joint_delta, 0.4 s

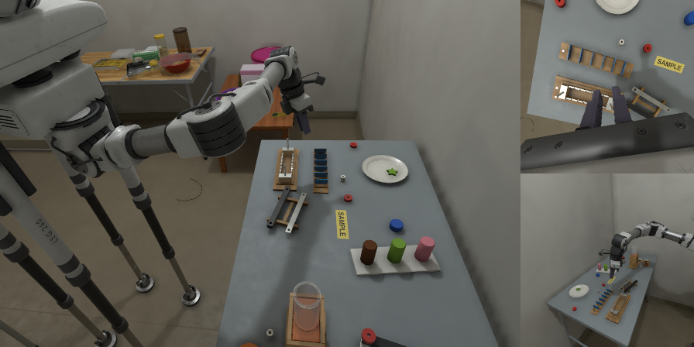R joints 3 106 -91 96 -89 85 51, 667 388 200, 26 5 -97, 65 -75 13, 17. Torso joints 623. Base. Camera 859 -423 736, -31 69 -65, 94 34 -9

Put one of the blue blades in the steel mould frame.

R373473450363449480672500 B500500500
